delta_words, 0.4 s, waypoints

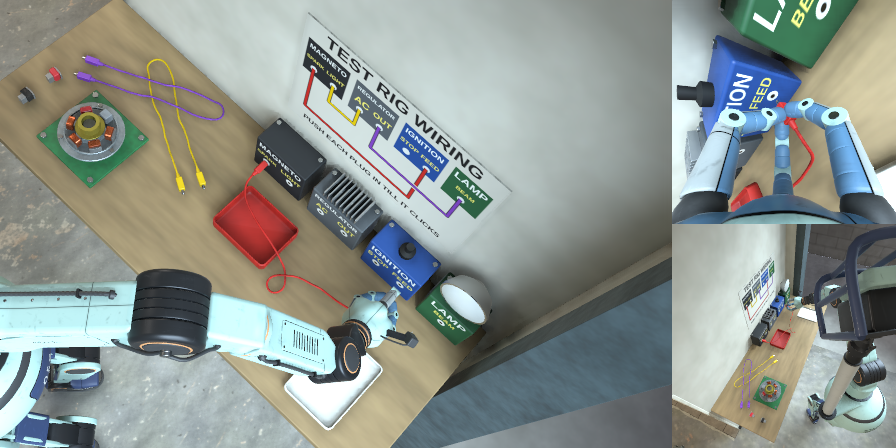R 334 1418 385, 53 61 59, -41 79 -45, 3, tips 0 -6 140, 11 3 143, -11 4 142. Base. Camera 1476, 15 92 35, 99 -16 0

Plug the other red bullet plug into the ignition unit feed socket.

R right 7 down 2 away 10 open 14t501506497i463490466m533490474 B500500500
